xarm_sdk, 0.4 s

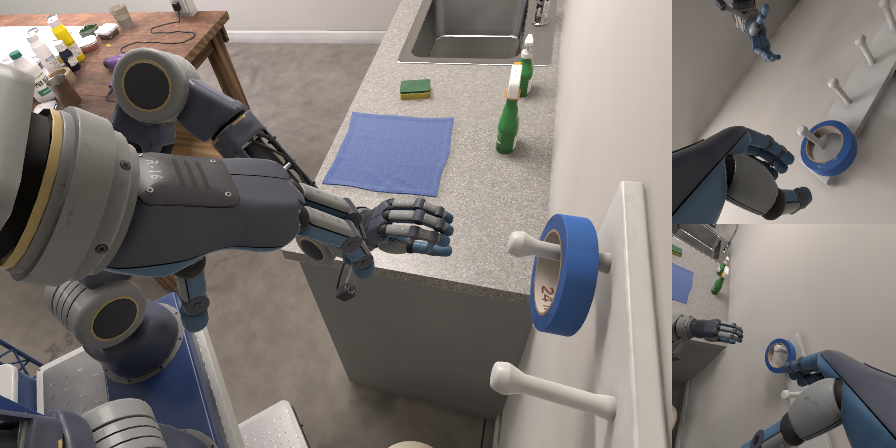R 480 -246 673, 0 0 -100, 100 0 0, 81, tips 13 -10 103, 18 89 104, 3 90 105, -11 90 102. L 671 -146 452, 66 -75 -2, 18 18 -97, 28, tips 13 -19 104, 18 -60 105, 4 -59 105, -11 -60 102. Camera 485 -415 894, 16 63 -76, 88 -43 -18
right.set_servo_cartesian([479.7, -245.9, 672.8, -179.9, 0.0, 90.0])
right.set_gripper_position(850)
right.move_thumb(12.5, -10.3, 103.3)
right.move_index(17.8, 89.0, 104.3)
right.move_middle(3.3, 89.6, 105.3)
right.move_ring(-10.6, 89.9, 102.2)
left.set_servo_cartesian([671.3, -146.4, 451.7, -91.3, 14.7, -139.3])
left.set_gripper_position(298)
left.move_thumb(12.7, -18.9, 104.4)
left.move_index(17.5, -59.9, 105.0)
left.move_middle(3.7, -59.5, 105.0)
left.move_ring(-10.6, -59.9, 101.7)

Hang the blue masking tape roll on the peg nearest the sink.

right.set_servo_cartesian([479.7, -245.9, 672.7, -180.0, 0.0, 90.0])
left.set_servo_cartesian([675.7, -130.9, 443.8, -91.3, 14.7, -139.4])
left.set_gripper_position(296)
left.move_thumb(12.5, -18.4, 104.4)
left.move_index(17.6, -59.7, 104.9)
left.move_middle(2.9, -59.1, 105.0)
left.move_ring(-10.6, -60.4, 101.7)
